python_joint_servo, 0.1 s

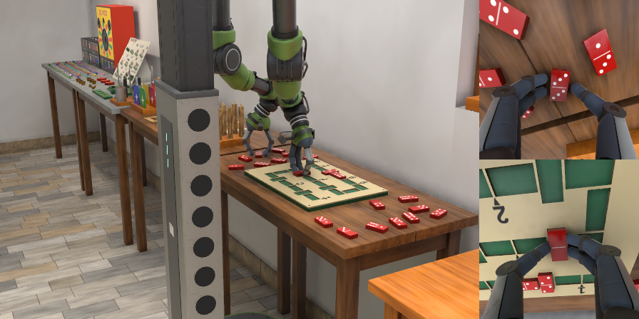R joints -61 13 54 -22 -101 -32, 293 84 832, 1 0 -100, -10 99 0, 23, tips 0 -21 145, 12 19 146, -12 19 146. L joints 30 -8 77 -31 -95 -48, 268 392 818, 0 0 -100, -92 38 0, 36, tips 0 27 145, 12 -26 147, -12 -26 147. Torso joints 834. Base. Camera -584 -1649 1452, 34 90 -29, 93 -36 -2
right.servo_j([-1.073, 0.232, 0.950, -0.384, -1.770, -0.559])
right.gripper.move(0.023)
right.move_thumb(0.000, -0.021, 0.145)
right.move_index(0.012, 0.019, 0.146)
right.move_middle(-0.012, 0.019, 0.146)
left.servo_j([0.517, -0.145, 1.350, -0.535, -1.662, -0.834])
left.gripper.move(0.036)
left.move_thumb(0.000, 0.027, 0.145)
left.move_index(0.012, -0.026, 0.147)
left.move_middle(-0.012, -0.026, 0.147)
torso.move(0.834)
base.move(0.000, 0.000, 0.000)

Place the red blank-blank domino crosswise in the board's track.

right.servo_j([-1.072, 0.230, 0.954, -0.385, -1.772, -0.562])
right.gripper.move(0.008)
right.move_thumb(0.000, -0.014, 0.143)
right.move_index(0.012, 0.014, 0.145)
right.move_middle(-0.012, 0.013, 0.145)
left.servo_j([0.518, -0.144, 1.350, -0.535, -1.662, -0.835])
